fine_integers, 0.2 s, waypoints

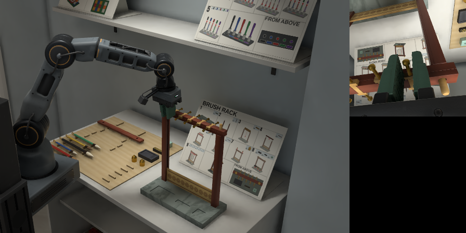R 314 -419 347, 13 -4 -99, 29 96 0, 15. Base. Camera -915 -1003 986, 82 37 -43, 42 -91 2
31442,-41905,34742,4384,29741,-366,1491,0,0,0

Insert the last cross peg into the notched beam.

31430,-41875,34725,4376,29754,-395,2991,1,-1,1
